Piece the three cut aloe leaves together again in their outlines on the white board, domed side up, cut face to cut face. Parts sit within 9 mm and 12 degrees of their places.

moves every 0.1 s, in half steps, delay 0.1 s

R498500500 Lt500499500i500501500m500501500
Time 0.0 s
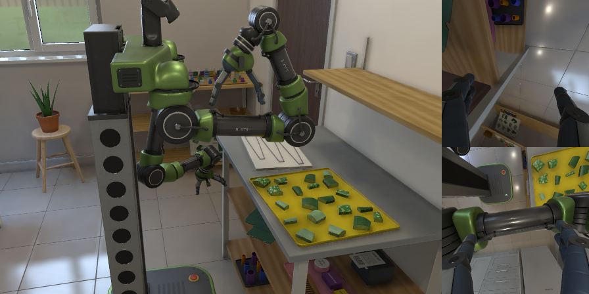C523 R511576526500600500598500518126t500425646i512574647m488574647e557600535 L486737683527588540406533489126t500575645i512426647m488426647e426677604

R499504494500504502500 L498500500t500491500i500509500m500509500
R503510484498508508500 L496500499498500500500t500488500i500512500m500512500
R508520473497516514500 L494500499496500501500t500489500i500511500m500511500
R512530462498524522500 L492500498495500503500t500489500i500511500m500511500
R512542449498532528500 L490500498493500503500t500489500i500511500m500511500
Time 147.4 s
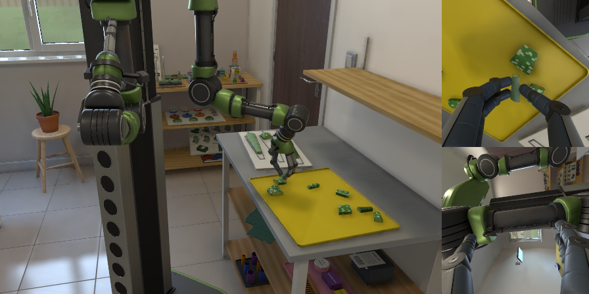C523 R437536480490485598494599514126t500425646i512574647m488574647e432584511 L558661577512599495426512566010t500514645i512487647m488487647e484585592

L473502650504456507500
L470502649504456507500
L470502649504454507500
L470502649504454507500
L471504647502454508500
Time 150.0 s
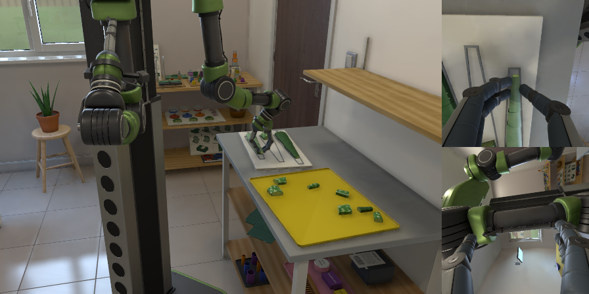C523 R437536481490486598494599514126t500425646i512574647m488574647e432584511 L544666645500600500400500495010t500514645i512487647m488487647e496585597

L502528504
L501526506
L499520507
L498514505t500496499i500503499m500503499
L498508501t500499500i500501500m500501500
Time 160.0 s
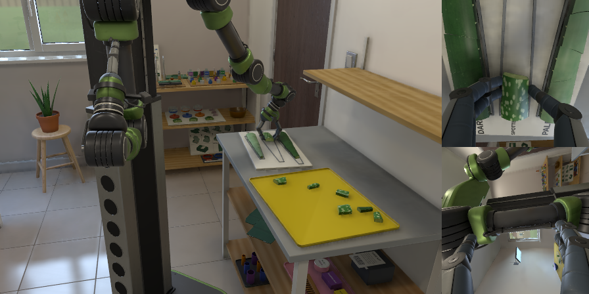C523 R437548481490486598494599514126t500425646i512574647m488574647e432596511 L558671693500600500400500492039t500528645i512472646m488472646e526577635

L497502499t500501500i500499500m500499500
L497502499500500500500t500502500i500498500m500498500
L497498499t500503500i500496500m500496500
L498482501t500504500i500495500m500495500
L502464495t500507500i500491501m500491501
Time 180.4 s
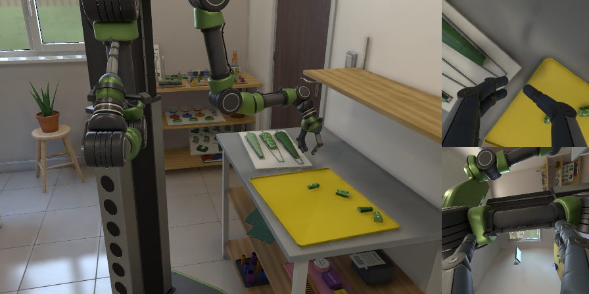C523 R437548481490486598494599514126t500425646i512574647m488574647e432596511 L592658623500600500569500427024t500521645i512480647m488479646e503596598

L498498501 B518480500
B526470500
B533463500
B538457500
B540455500
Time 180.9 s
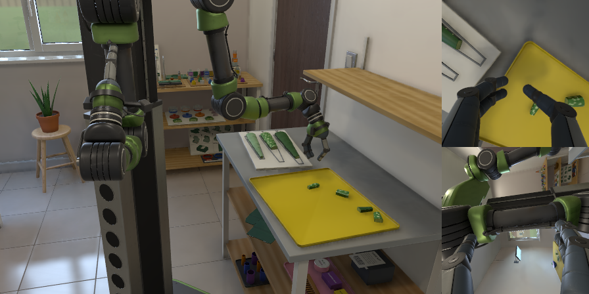C523 R441548462490486598494599514126t500425646i512574647m488574647e436596495 L596658605500600500569500427024t500521645i512480647m488479646e506596582

B540455500
B538458500
B533463500
L497500504 B526470500
B518479500
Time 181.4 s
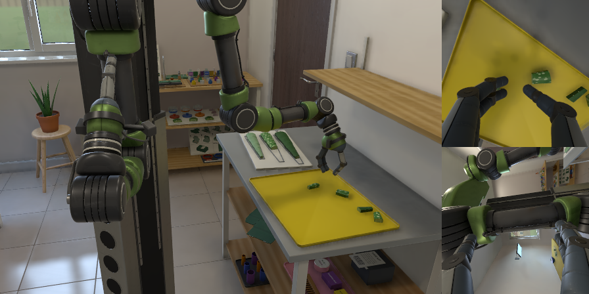C523 R448548431490485598494599514126t500425646i512574647m488574647e443596465 L603658574500600501569500427024t500521645i512480647m488479646e513596552

B509490500
hold
hold
hold
hold
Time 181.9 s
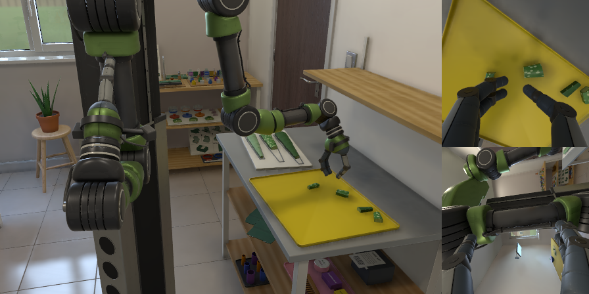C523 R448548428490486598494599514126t500425646i512574647m488574647e444595458 L604658570500600500569500427024t500521645i512480647m488479646e515596544

hold
hold
hold
hold
hold
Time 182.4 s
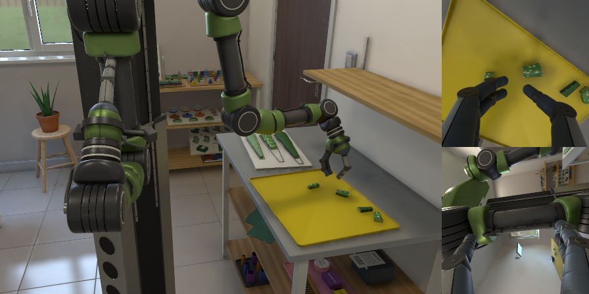C523 R449548426490485598494599514126t500425646i512574647m488574647e444596457 L604658569500600500569500427024t500521645i512480647m488479646e515596544

R497500504
R498510501e500512500 L498510501e500510500
R498524496e500524500 L499524498e500524500
R496534497e500536500 L499532498e500534500
R497530499e500532500 L499526498e500532500
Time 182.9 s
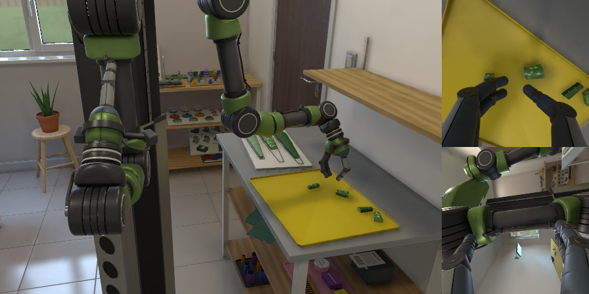C523 R449551427490485598494599514126t500425646i512574647m488574647e444597457 L604661570500600500569500427024t500521645i512480647m488479646e515597544

hold
hold
hold
hold
L507500487500508500500
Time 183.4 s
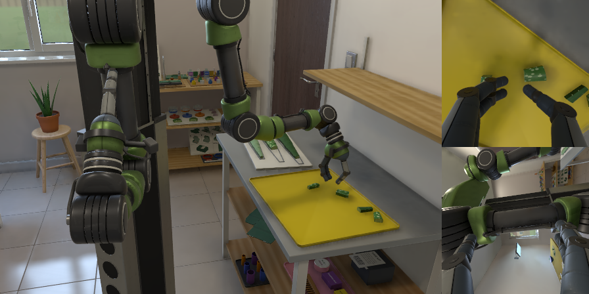C523 R449554427490486598494599514126t500425646i512574647m488574647e444601457 L604664569500600500569500427024t500521645i512480647m488479646e515601544

L516502471500518500500
L530502450500530500500
L541502433500540500500
L553504416500552500500
L560506405500558500500
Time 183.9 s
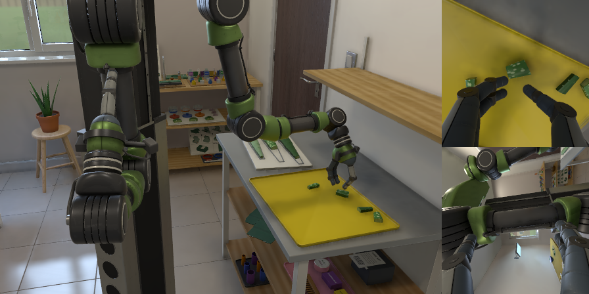C523 R449554427490486598494599514126t500425646i512574647m488574647e444601457 L610664560500600501553501415024t500521645i512480647m488479646e519600545

L559506403498560501500
L554506410497554499500
L546506424497546499500
L536506440499536498500
L525504457500526500500
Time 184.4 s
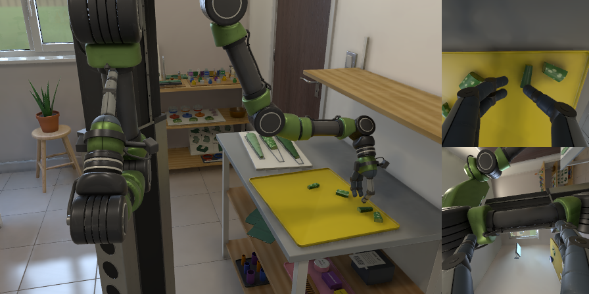C523 R449554427490486598494599514126t500425646i512574647m488574647e444601457 L622666541500600500515500401024t500521645i512480647m488479646e535596544

L515502474500516500500
L506500486
L502500495
hold
hold
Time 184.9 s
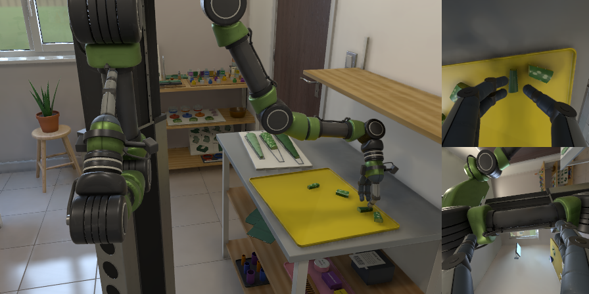C523 R449554427490486598494599514126t500425646i512574647m488574647e444601457 L625667536500600500505500400024t500521645i512480647m488479646e541593542

hold
L496502505
L496508509
L496518509
L497526506499502498500t500497500i500505499m500504500
L496528502t500496500i500506499m500505500
L497526499
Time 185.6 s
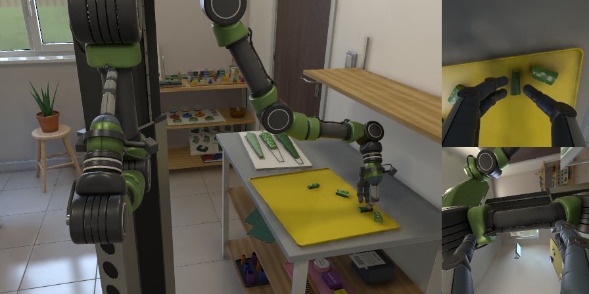C523 R449554427490486598494599514126t500425646i512574647m488574647e444601457 L625670537500600500505500400023t500521645i512481647m488480646e542593543

L499520498500500500500t500496500i500505500m500505500
L497514499t500496500i500504500m500505500
Lt500501500i500499500m500505500
Lt500498499i500501499m500502499
Lt500495498i500504498m500503498
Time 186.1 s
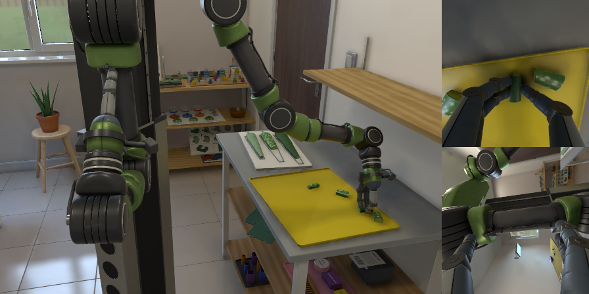C523 R449554427490486598494599514126t500425646i512574647m488574647e444601457 L625674537500600500505500400014t500517645i512486647m488486647e543592543

L497498499i500504499
L498482501
L493462504
L465454519500510500500
L431456536499522498500
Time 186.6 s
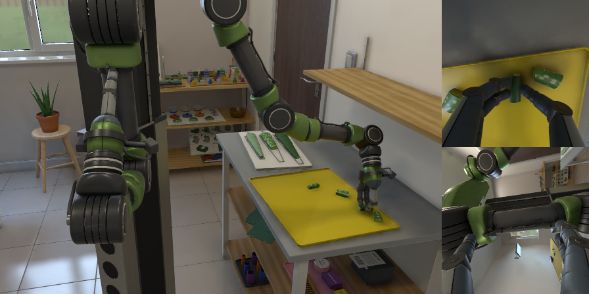C523 R449554427490486598494599514126t500425646i512574647m488574647e444601457 L625672537500600500505500400012t500516645i512487646m488486646e542593543

L399468562500534496500
L389478586504540491500
L403486612510546485500
L428488633515548481500
L457490650521552480500
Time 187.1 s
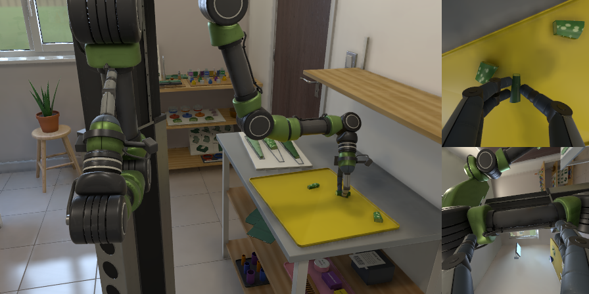C523 R449554427490486598494599514126t500425646i512574647m488574647e444601457 L606665552506600502481503402012t500516645i512487646m488486646e525599544

L477490657525554482500
L486492661530558484500
L486492661532562488500
L471494658534568496500
L455494655531574504500
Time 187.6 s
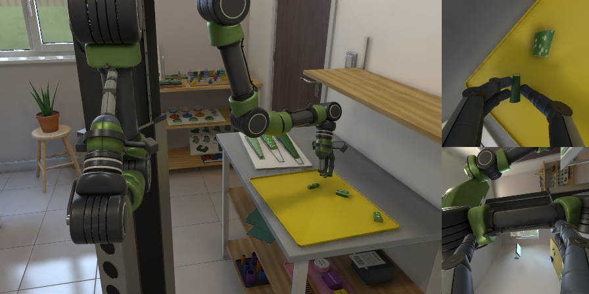C523 R449554427490486598494599514126t500425646i512574647m488574647e444601457 L601664586523596513445524420012t500516645i512487646m488486646e523599550

L436496649525578516500
L426498643517580527500
L432502629502576538500
L445508610489566544500
L468512589481550542500
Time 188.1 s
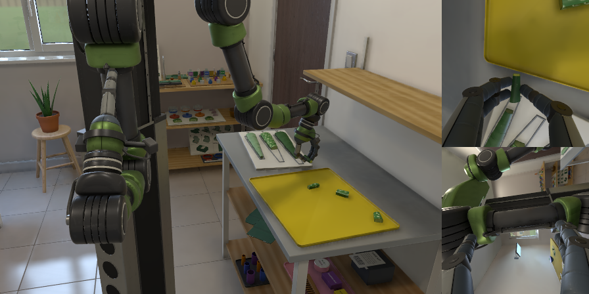C523 R449554427490486598494599514126t500425646i512574647m488574647e444601457 L588663618520597514408524468012t500516645i512487646m488486646e528595560

L486512568482538534500
L499506550488524520500
L506502533496516509500
L505498518499508503500
hold
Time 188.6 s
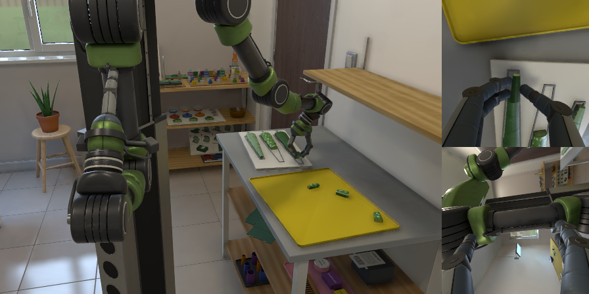C523 R449554427490486598494599514126t500425646i512574647m488574647e444601457 L585666632501600499400501494012t500516645i512487646m488486646e542582577

hold
hold
hold
L498510501500494500500
L498520501500490500500
